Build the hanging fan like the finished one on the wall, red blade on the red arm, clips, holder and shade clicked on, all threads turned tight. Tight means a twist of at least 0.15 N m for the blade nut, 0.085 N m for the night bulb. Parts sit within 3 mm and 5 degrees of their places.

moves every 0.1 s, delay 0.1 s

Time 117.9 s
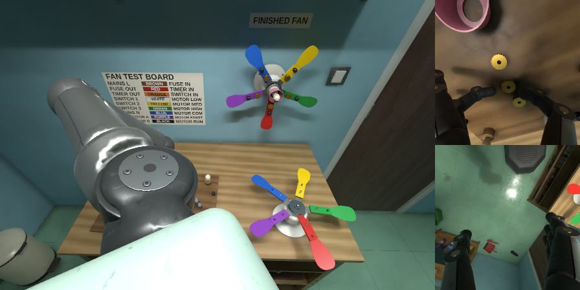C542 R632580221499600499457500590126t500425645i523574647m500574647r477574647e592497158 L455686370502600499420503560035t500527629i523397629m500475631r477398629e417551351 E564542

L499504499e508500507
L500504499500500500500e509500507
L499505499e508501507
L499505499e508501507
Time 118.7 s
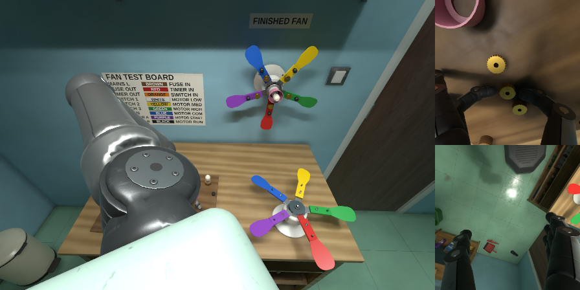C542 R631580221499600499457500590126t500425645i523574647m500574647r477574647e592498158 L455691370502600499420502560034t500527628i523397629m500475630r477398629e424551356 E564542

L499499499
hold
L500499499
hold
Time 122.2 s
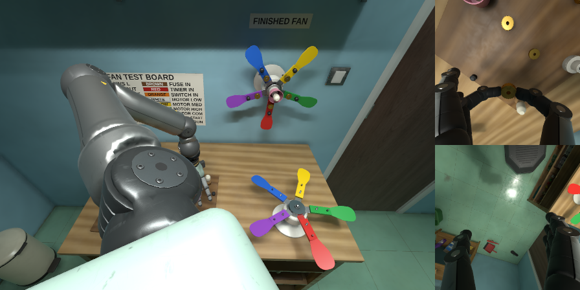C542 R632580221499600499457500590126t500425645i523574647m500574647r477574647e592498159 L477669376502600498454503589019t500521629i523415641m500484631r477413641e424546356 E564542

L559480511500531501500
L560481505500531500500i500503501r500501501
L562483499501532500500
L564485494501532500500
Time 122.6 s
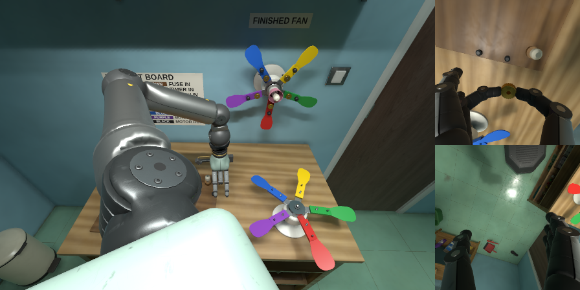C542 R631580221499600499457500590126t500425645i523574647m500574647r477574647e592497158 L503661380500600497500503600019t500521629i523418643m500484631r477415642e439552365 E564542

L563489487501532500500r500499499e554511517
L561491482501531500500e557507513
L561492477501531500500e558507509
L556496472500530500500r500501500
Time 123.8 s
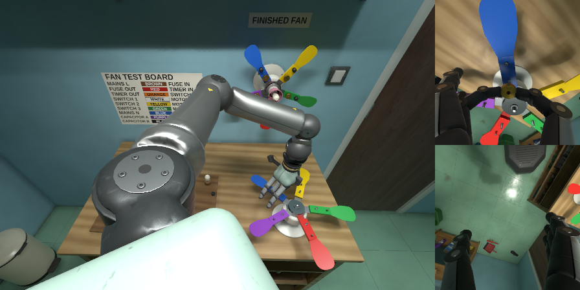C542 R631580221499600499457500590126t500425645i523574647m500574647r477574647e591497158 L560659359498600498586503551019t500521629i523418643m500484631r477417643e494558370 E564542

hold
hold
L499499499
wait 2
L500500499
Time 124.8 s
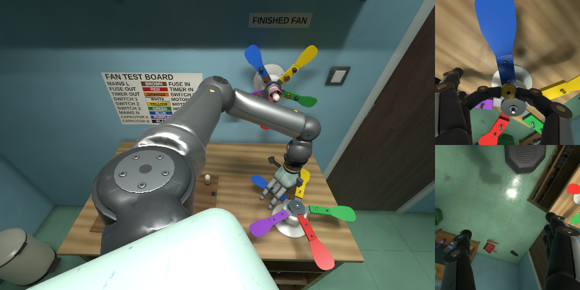C542 R631580221499600499457500590126t500425645i523574647m500574647r477574647e591497158 L561660359498600498586502552019t500521629i523418643m500484631r477417643e496559370 E564542

L499504499
L499504500
L499504500
L499504499
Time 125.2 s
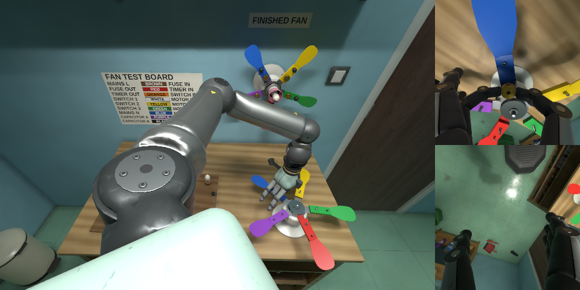C542 R631580221499600499457500590126t500425645i523574647m500574647r477574647e591497158 L561663359498600498586503552019t500521629i523418643m500484631r477417643e496560370 E564542

L500504499
L500504499
L499504499
L499504499
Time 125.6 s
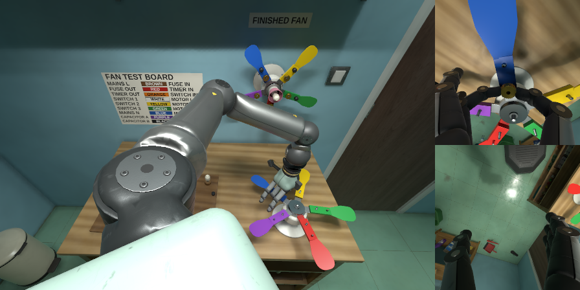C542 R631580221499600499457500590126t500425645i523574647m500574647r477574647e591497158 L561665359498600498586502552019t500521629i523418643m500484631r477417642e497561370 E564542

hold
L499498499
hold
L500499499
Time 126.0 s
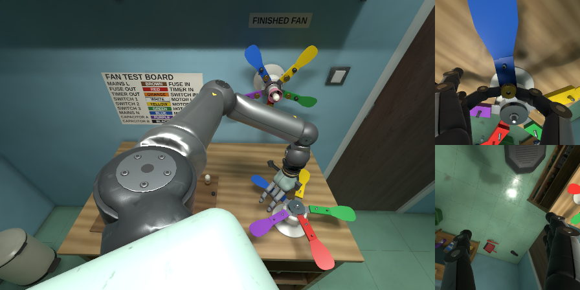C542 R631580221499600499457500590126t500425645i523574647m500574647r477574647e591497158 L561665359498600498586502552019t500521629i523418643m500484631r477417642e497561370 E564542

Lm500506497r500501501
hold
hold
L499499499500515500500
L499499499501529500500
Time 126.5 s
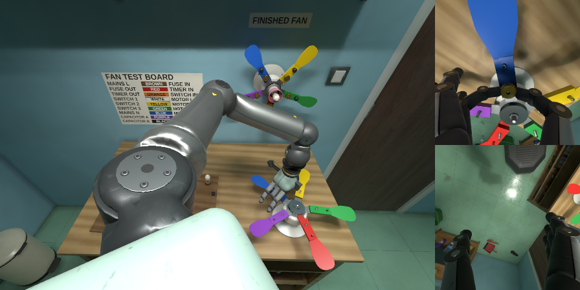C542 R631580221499600499457500590126t500425645i523574647m500574647r477574647e591497158 L561665359498600498587502550019t500521629i523418643m500484631r477418643e497561370 E564542

L499499499501535500500
L499499499500533500500
L500499500500520500500
hold
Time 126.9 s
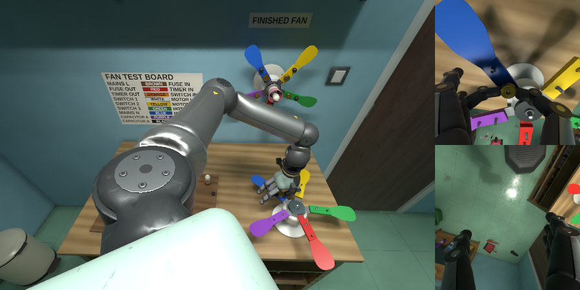C542 R631580221499600499457500590126t500425645i523574647m500574647r477574647e591497158 L560665359498600499600502504019t500521629i523418643m500484631r477418643e497560370 E564542

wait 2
Lt500499500m500504499
L500499499500499500500t500501500m500501500
Lm500499500
Lt500501500
Lt500501500m500499500
Lt500502500
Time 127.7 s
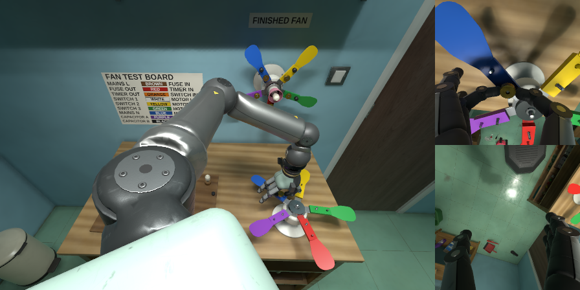C542 R631580221499600499457500590126t500425645i523574647m500574647r477574647e591497158 L561665359498600500600502502022t500521629i523418643m500482631r477418643e497560369 E564542

Lt500505500i500499499m500495499r500499499
L499499499500496500500t500507500i500490494m500491499r500489494
L499497499500477500500t500505500i500485491m500491499r500486492
L499494499500457501500m500496500r500485490
L499493498500448500500t500501500i500491494e500502500
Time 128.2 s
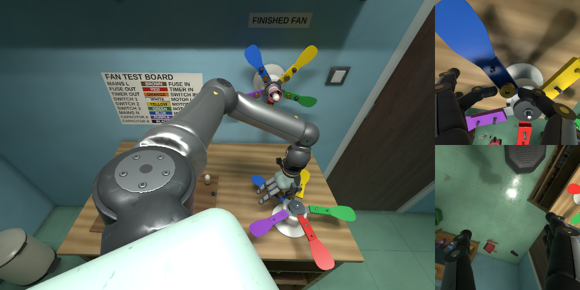C542 R631580221499600499457500590126t500425645i523574647m500574647r477574647e591497158 L561665359498600499599502517034t500527629i523411639m500475630r477409639e497560370 E564542

L499495498499446500500i500493495
L500497498499445500500i500494495
L500499499499446500500i500495496
L500499499499446500500r500495496
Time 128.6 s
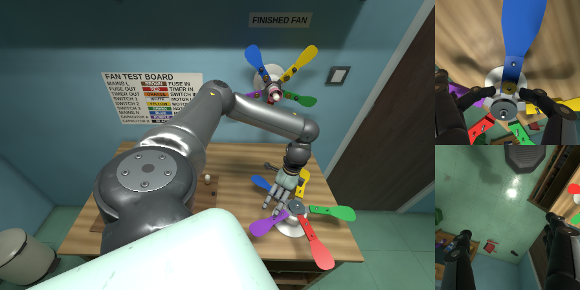C542 R631580221499600499457500590126t500425645i523574647m500574647r477574647e591497158 L561663358498600497556503582036t500528628i523400632m500474630r477405635e495562370 E564542

L499499499499445500500r500496497
L500498499499445500500r500496496e497503500
L500498499499445499500r500496496
L500498500499445499500r500496496
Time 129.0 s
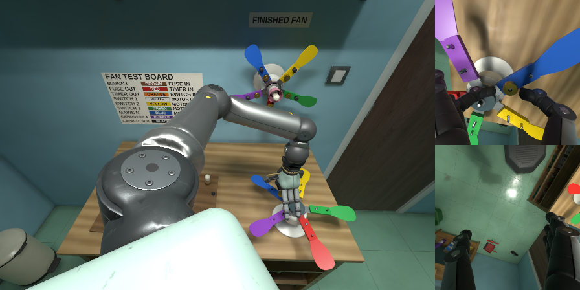C542 R631580221499600499457500590126t500425645i523574647m500574647r477574647e591497158 L561663358501600496478504598036t500528629i523398629m500474630r477402633e493565370 E564542

L499499500499445500500
L500499500499445499500
L500499499500445499500e497503500
L500499500500445499500
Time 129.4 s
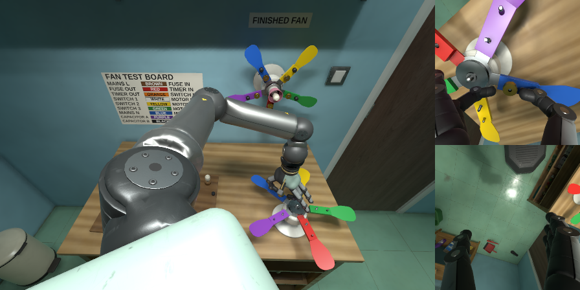C542 R631580221499600499457500590126t500425645i523574647m500574647r477574647e591497158 L562663359505600497414505551036t500528629i523398629m500474630r477398629e490567370 E564542

L500498500500445499500
L499498500499444499500
L498499499499444499500e506499499
L499500500500446499500
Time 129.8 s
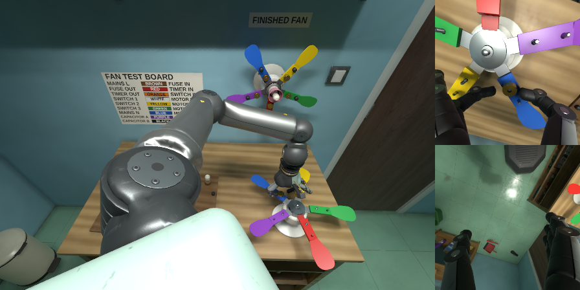C542 R631580221499600499457500590126t500425645i523574647m500574647r477574647e591497158 L562662359506600502405506471036t500528629i523398629m500474630r477398629e489569370 E564542

L499501500501450499500e508502498
L498504499500467500500
L500503499
L499502499
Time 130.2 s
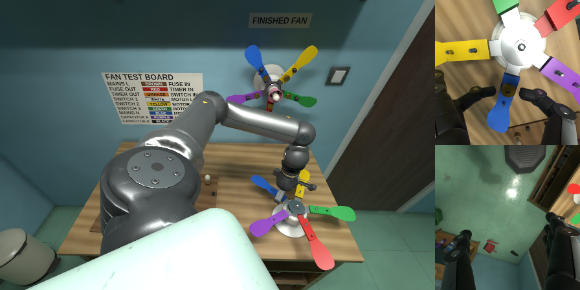C542 R631580221499600499457500590126t500425645i523574647m500574647r477574647e591497158 L561664360504600506444507417036t500528629i523398629m500474630r477398629e491569369 E564542

hold
hold
hold
hold
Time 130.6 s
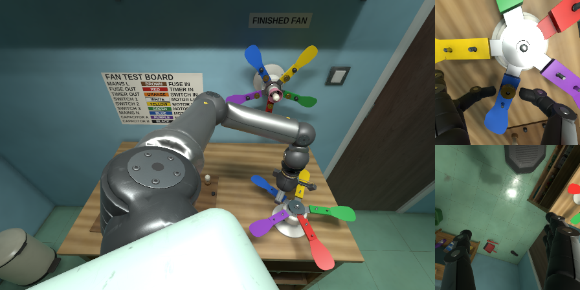C542 R631580221499600499457500590126t500425645i523574647m500574647r477574647e591497158 L561664360503600506445507417036t500528629i523398629m500474630r477398629e491570369 E564542

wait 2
L498499500t500496500m500503500
L497499501501501500500t500493500m500507500
L497499501t500490500m500510500
Lt500499500m500503499
Lt500495498i500504504m500509496r500503503
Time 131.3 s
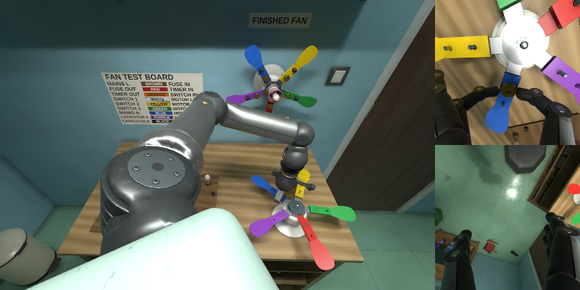C542 R631580221499600499457500590126t500425645i523574647m500574647r477574647e591497158 L561664360503600506444507417023t500521629i523398629m500481631r477398629e491569369 E564542

Lt500491495i500506505m500515491r500505504
Lt500486493i500506505m500521488r500506505
Li500506505m500517490r500506505
Lt500486493i500506505m500519490r500506505
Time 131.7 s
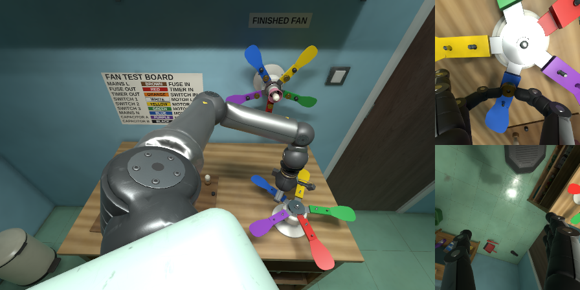C542 R631580221499600499457500590126t500425645i523574647m500574647r477574647e591497158 L561664360503600506445507417018t500520628i523403634m500485628r477402633e491569370 E564542

Lt500485492i500507505m500520489r500507505
Lr500507505
Li500504503m500521488r500507504
Li500493494r500493495
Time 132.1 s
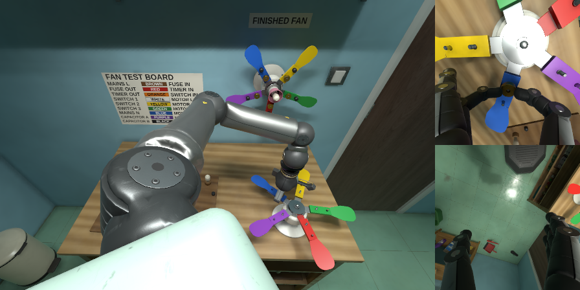C542 R631580221499600499457500590126t500425645i523574647m500574647r477574647e591497158 L561664360503600506445507417017t500519629i523410639m500485629r477410639e491569370 E564542

Li500491493r500488491
Li500495496r500487490
Li500495496r500491493
Li500495496
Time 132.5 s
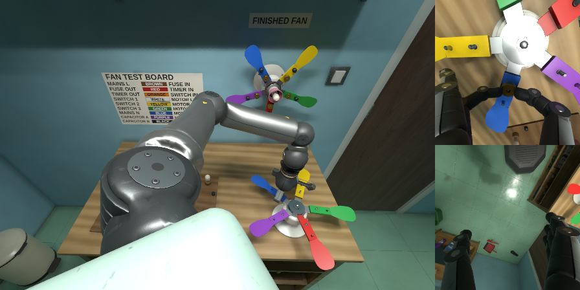C542 R631580221499600499457500590126t500425645i523574647m500574647r477574647e591497158 L561664360503600506445507417017t500519629i523406637m500485629r477400631e491569370 E564542

hold
Li500495496
hold
hold
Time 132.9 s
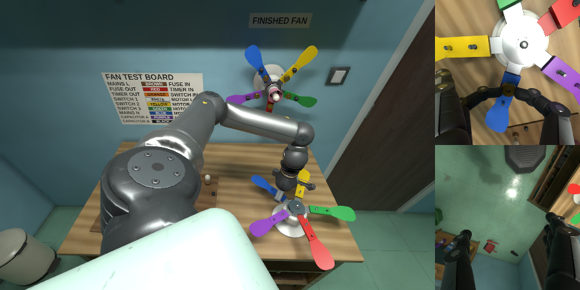C542 R631580221499600499457500590126t500425645i523574647m500574647r477574647e591497158 L561664360503600506445507417017t500519629i523403634m500485629r477397628e491569370 E564542

hold
L500500499500524500500
L500500499500548500500
L500500498500557500500e497493502
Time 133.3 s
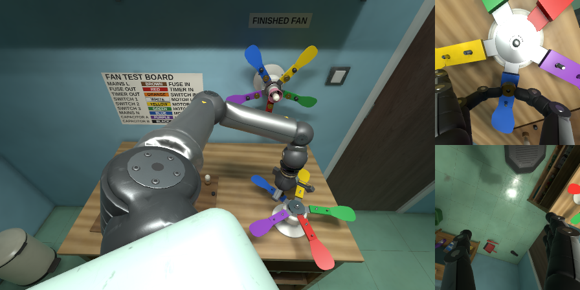C542 R631580221499600499457500590126t500425645i523574647m500574647r477574647e591497158 L561664360505600505426507433017t500519629i523400632m500485629r477397628e490569370 E564542

L500500498500557500500
L500500498500556500500
L499500497501557501500
L499500497501558501500
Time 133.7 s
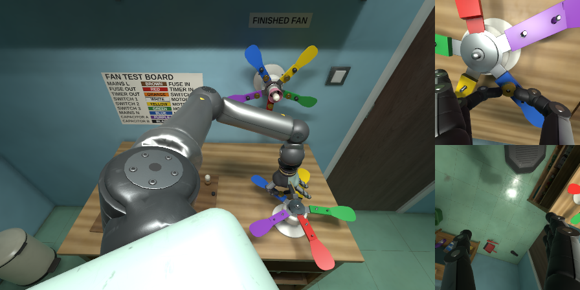C542 R631580221499600499457500590126t500425645i523574647m500574647r477574647e591497158 L561664360507600499401507511017t500519629i523400632m500485629r477397628e488566370 E564542

L499500497500558501500e507493500
L498500497500557500500
L497500497501558500500
L497500497501557501500
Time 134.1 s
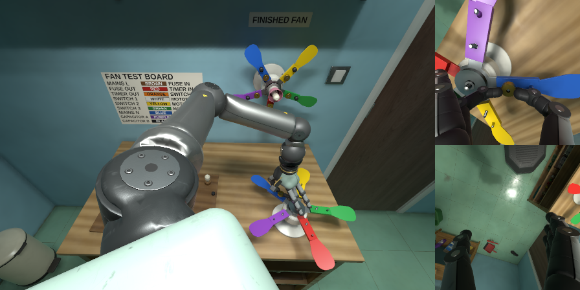C542 R631579221499600499457500590126t500425645i523574647m500574647r477574647e591497158 L561664359505600494444507582017t500519629i523400632m500485629r477397628e490563371 E564542

L497500498501558501500
L496500498501557501500e515491498
L496500499501557501500
L496500499501558501500
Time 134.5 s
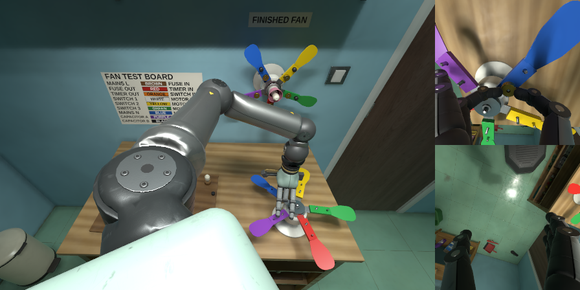C542 R631579221499600499457500590126t500425645i523574647m500574647r477574647e591497158 L561664359499600494527507596017t500519629i523400632m500485629r477397628e494561370 E564542

L496500500501557500500
L496500500501558500500
L496500501501557501500
L496500501501557501500e513490497
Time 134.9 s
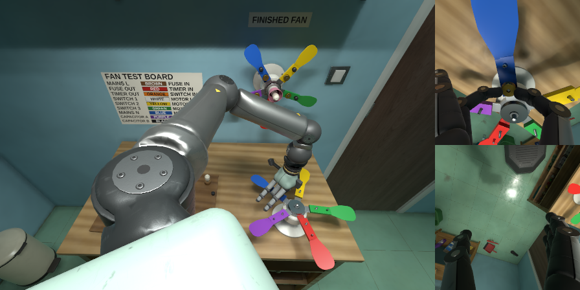C542 R631579221499600499457500590126t500425645i523574647m500574647r477574647e591497158 L560664359495600497590506542017t500519629i523400632m500485629r477397628e498558369 E564542

L497500502501557501500
L497500502501557501500
L497500502501557500500
L498500502501556500500
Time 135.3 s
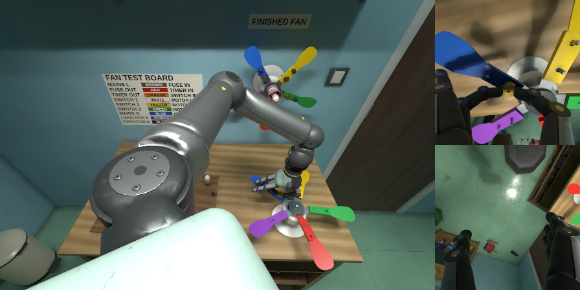C542 R631581221499600499457500590126t500425645i523574647m500574647r477574647e591498158 L560665359494600503591507459017t500519629i523400632m500485629r477397628e502555369 E564542

L498500503501557500500
L498500502501557501500
L499500502501553501500e502491499
L499500502501534500500
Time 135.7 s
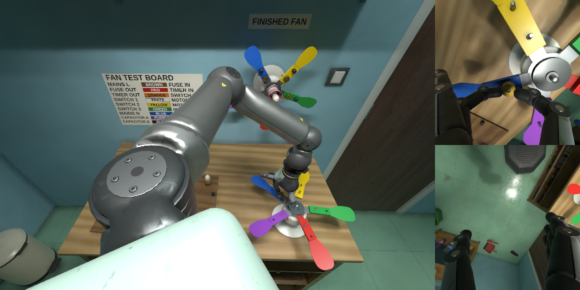C542 R631581221499600499457500590126t500425645i523574647m500574647r477574647e591498158 L560665360498600507530507405017t500519629i523400632m500485629r477397628e502552369 E564542

L499500502500512500500
L498500502500502500500
hold
hold
